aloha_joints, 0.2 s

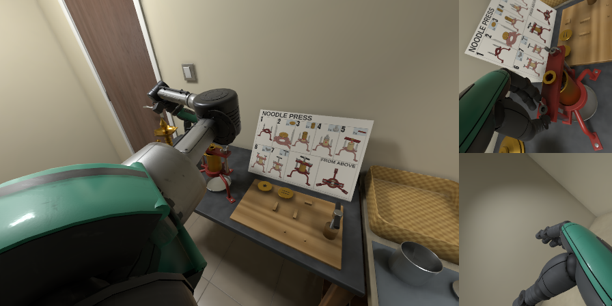R joints 6 13 63 128 87 -63 44, 386 -448 376, 71 70 11, 67 -71 21, 96, tips 15 -12 123, 21 106 124, 4 106 125, -13 107 122, -28 104 102. L joints 103 24 87 74 -67 -116 -126, 353 622 214, 0 0 -100, -82 58 0, 20, tips 21 -29 124, 23 -67 126, 6 -61 124, -10 -40 62, -21 -40 56. Torso joints 264. Base. Head 52 29. Camera 103 71 519, 49 69 -54, 78 -62 -8
[1.804, 0.414, 1.527, 1.297, -1.176, -2.017, -2.205, 0.20, 0.021, -0.029, 0.124, 0.023, -0.067, 0.126, 0.006, -0.061, 0.124, -0.010, -0.040, 0.062, -0.021, -0.040, 0.056, 0.107, 0.235, 1.091, 2.239, 1.514, -1.107, 0.772, 1.00, 0.015, -0.012, 0.123, 0.021, 0.106, 0.124, 0.004, 0.106, 0.125, -0.013, 0.107, 0.122, -0.028, 0.104, 0.102, 0.264, 0.000, 0.000, 0.000, 0.901, 0.502]

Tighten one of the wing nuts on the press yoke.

[1.840, 0.445, 1.562, 1.224, -1.261, -2.025, -2.296, 0.06, 0.016, -0.034, 0.123, 0.023, -0.062, 0.125, 0.006, -0.061, 0.124, -0.010, -0.041, 0.060, -0.021, -0.040, 0.055, 0.106, 0.232, 1.090, 2.239, 1.514, -1.107, 0.769, 1.00, 0.015, -0.012, 0.123, 0.021, 0.106, 0.124, 0.004, 0.106, 0.125, -0.013, 0.107, 0.122, -0.028, 0.104, 0.102, 0.265, 0.000, 0.000, -0.001, 0.900, 0.503]
